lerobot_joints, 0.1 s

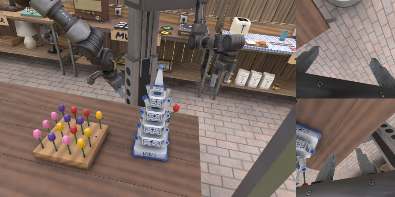R joints 61 75 -118 120 -32 -13 27, 247 -366 200, -4 35 -93, -100 -5 3, 43. L joints 10 -3 -20 104 0 -114 20, 440 125 223, 0 0 -100, 0 100 0, 110. Torso joints 934. Camera 882 -688 691, -64 50 -59, 57 82 7
{"right_j1.pos": 61.4, "right_j2.pos": 74.5, "right_j3.pos": -117.8, "right_j4.pos": 120.4, "right_j5.pos": -31.8, "right_j6.pos": -12.6, "right_j7.pos": 27.1, "right_grip.pos": 39, "left_j1.pos": 9.7, "left_j2.pos": -3.5, "left_j3.pos": -19.8, "left_j4.pos": 103.9, "left_j5.pos": 0.1, "left_j6.pos": -114.2, "left_j7.pos": 20.0, "left_grip.pos": 100, "t1.pos": 933.9}

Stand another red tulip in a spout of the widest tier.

{"right_j1.pos": 61.1, "right_j2.pos": 80.7, "right_j3.pos": -118.9, "right_j4.pos": 113.1, "right_j5.pos": -30.3, "right_j6.pos": -0.7, "right_j7.pos": 14.4, "right_grip.pos": 39, "left_j1.pos": 9.7, "left_j2.pos": -3.5, "left_j3.pos": -19.9, "left_j4.pos": 103.8, "left_j5.pos": 0.1, "left_j6.pos": -114.1, "left_j7.pos": 20.1, "left_grip.pos": 100, "t1.pos": 933.7}
